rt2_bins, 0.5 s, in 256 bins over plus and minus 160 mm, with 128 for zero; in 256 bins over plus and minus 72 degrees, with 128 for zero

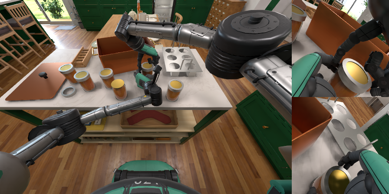R 616 -8 96, -1 0 -100, 51 -86 -1, 78, tips 15 1 124, 24 93 126, 6 93 125, -10 40 66, -21 39 59. L 605 -7 54, 88 -33 -34, -34 -94 0, 78, tips 15 0 124, 23 -93 126, 7 -93 126, -10 -40 66, -21 -39 60. Base. Head 0 43. Camera 151 0 415, 61 0 -79, 0 -100 0

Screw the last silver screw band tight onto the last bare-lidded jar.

0 128 128 128 128 128 128 48 128 128 128 128 128 128 128 128 128 128 128 128 128 128 128 66 165 190 136 144 126 32 128 130 128 128 126 128 128 125 128 128 128 128 128 128 128 128 128 128 128 128
